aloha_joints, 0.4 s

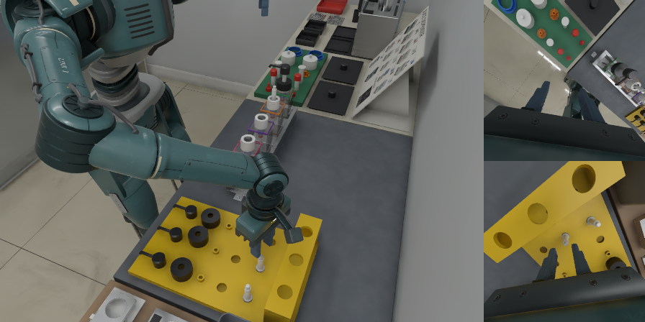R joints 87 44 -116 84 -89 62 -119, 499 -274 97, 0 0 -100, -35 -94 0, 29. L joints 109 109 -91 135 -83 106 -126, 239 419 317, 1 1 -100, 47 -89 0, 56. Torso joints 473. Base. Camera 629 -689 740, -28 68 -68, 92 39 0
[1.896, 1.910, -1.595, 2.354, -1.455, 1.842, -2.198, 0.51, 1.517, 0.766, -2.022, 1.468, -1.559, 1.084, -2.079, 0.26, 0.473, 0.000, 0.000, 0.000]

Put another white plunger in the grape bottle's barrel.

[1.892, 1.912, -1.602, 2.355, -1.462, 1.834, -2.200, 0.51, 1.503, 0.771, -2.012, 1.458, -1.569, 1.083, -2.087, 0.26, 0.475, 0.000, 0.000, 0.000]
